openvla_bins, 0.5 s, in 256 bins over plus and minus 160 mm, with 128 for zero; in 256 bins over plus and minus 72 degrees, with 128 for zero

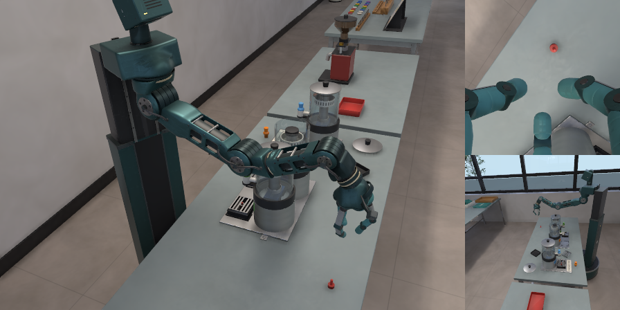R 315 197 1097, 5 84 54, -96 -11 25, 35, tips 0 -26 152, 22 13 152, -22 13 152. Base. Camera 1008, -5 -84 -54

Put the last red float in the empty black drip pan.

116 203 174 129 136 133 61 128 128 128 128 128 128 128 128 128 128 128 128
